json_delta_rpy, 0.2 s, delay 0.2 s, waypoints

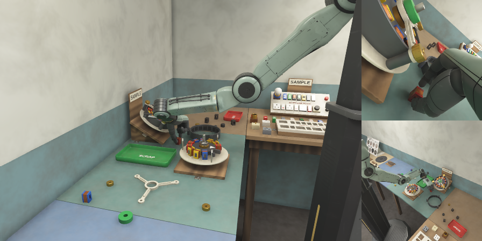R 453 485 38, 20 -13 -97, 80 -55 24, 15, tips 19 32 149, 20 80 150, 8 52 89, -13 49 80. Base. Camera -690 608 512, 94 -11 -32, -12 -99 0

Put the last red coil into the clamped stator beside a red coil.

{"arm": {"position": {"x": 0.0, "y": -0.1, "z": 1.0}, "grip": 0.04, "thumb": {"thumb_x": 0.1, "thumb_y": 6.2, "thumb_z": 0.0}, "index": {"index_x": 1.4, "index_y": -9.5, "index_z": 0.1}, "middle": {"middle_x": -0.4, "middle_y": 0.0, "middle_z": -0.7}, "ring": {"ring_x": 0.0, "ring_y": 0.0, "ring_z": 0.1}}}
